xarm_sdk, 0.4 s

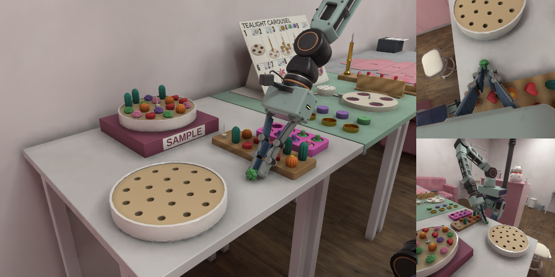R 401 253 24, -1 58 -82, 100 1 -1, 11. Camera 3 754 377, 68 -60 -41, -67 -74 -2
arm.set_servo_cartesian([400.6, 253.2, 23.8, -179.6, -35.4, 90.1])
arm.set_gripper_position(67)

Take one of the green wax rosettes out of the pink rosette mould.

arm.set_servo_cartesian([400.5, 253.5, 23.8, -179.6, -35.3, 90.1])
arm.set_gripper_position(228)
